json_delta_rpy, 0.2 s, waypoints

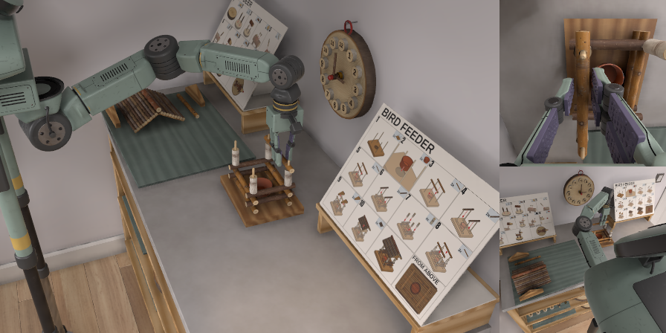R 800 -241 150, 0 0 -100, -100 4 0, 21. Base. Camera 233 -1357 982, 32 76 -57, 92 -38 1

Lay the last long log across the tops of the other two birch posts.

{"arm": {"position": {"x": 0.0, "y": 0.0, "z": 5.5}, "rotation": {"roll": 0.1, "pitch": 0.0, "yaw": -0.1}, "grip": 0.24}, "base": {"forward": 0.0, "left": 0.1, "turn_left": 0.0}}
